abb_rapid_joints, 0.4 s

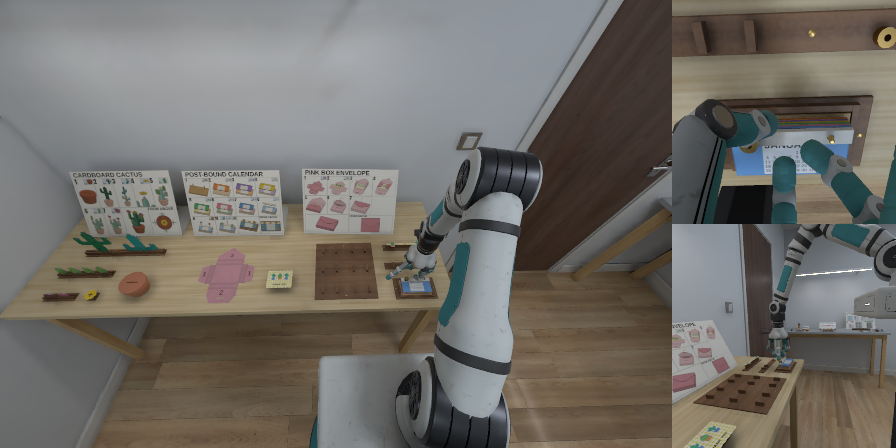R joints 17 47 109 0 24 130, 528 -139 67, 0 0 -100, -83 -56 0, 25, tips 0 -20 147, 113 -36 130, 12 17 147, -12 17 146, -111 -36 131. Torso joints 797. Base. Camera 21 184 936, 66 -2 -75, -3 -100 0
MoveAbsJ [16.5,46.9,108.8,-0.2,24.3,129.6], vmax, fine, tool0;
g_MoveTo 25.0;
Set_thumb [0.0,-20.3,146.6];
Set_index [112.5,-36.3,129.5];
Set_middle [12.1,16.8,146.5];
Set_ring [-11.9,16.8,146.2];
Set_little [-111.2,-36.1,130.8];
Set_torso [797.1];
Set_base [0.0,0.0,0.0];

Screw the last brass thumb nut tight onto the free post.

MoveAbsJ [18.3,48.6,104.9,-0.4,26.5,81.2], vmax, fine, tool0;
g_MoveTo 25.4;
Set_thumb [0.0,-20.8,146.5];
Set_index [112.1,-36.2,129.8];
Set_middle [12.1,16.7,146.5];
Set_ring [-11.5,17.0,146.2];
Set_little [-112.3,-36.9,129.6];
Set_base [0.0,-0.1,0.0];
